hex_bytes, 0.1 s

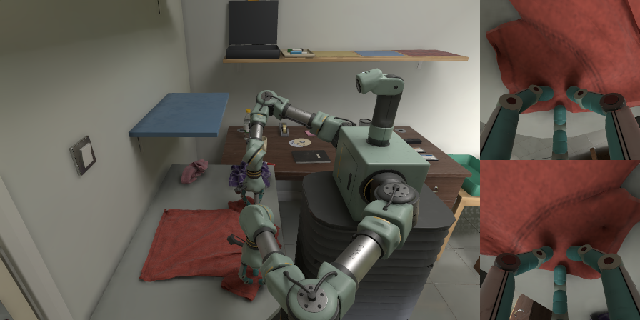R 47 743 956, 0 100 0, -21 0 98, 21, tips 0 -19 147, 16 9 147, -16 9 146. L 37 743 586, 0 100 0, 5 0 100, 21, tips 0 19 147, 16 -9 147, -16 -9 147. Base. Camera 1543, -1 48 88, 100 2 0

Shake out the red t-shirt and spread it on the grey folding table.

80180080B800800800D858008008008008008008008008008037FE7F7800800800D8E800800800800800800800800800800800800
